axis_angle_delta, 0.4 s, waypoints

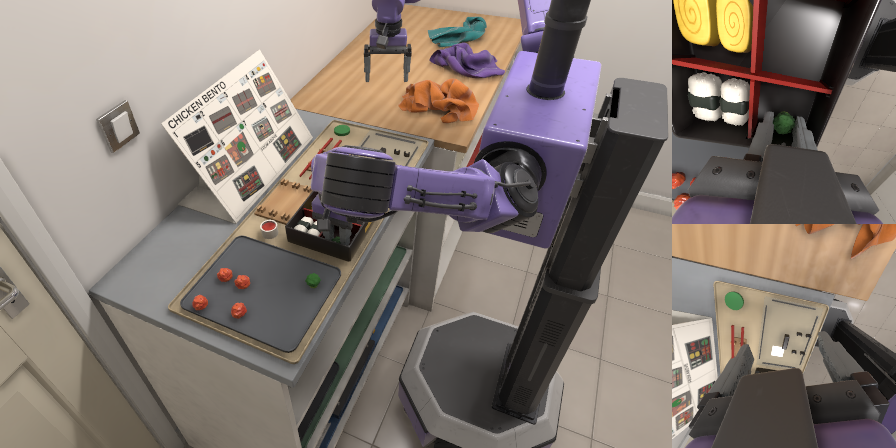R 464 -259 217, 0 0 -100, -93 -37 0, 94. L 402 211 37, 0 0 -100, -100 1 0, 30. Base. Camera 34 916 850, 34 -64 -69, -90 -43 -4

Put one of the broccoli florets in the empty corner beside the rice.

right position: 0.0 0.0 0.0
left position: 0.0 0.0 -0.1; rotation: 0.10 -0.06 0.99 0.5; gripper: 4.6
base: 0.0 0.0 0.0
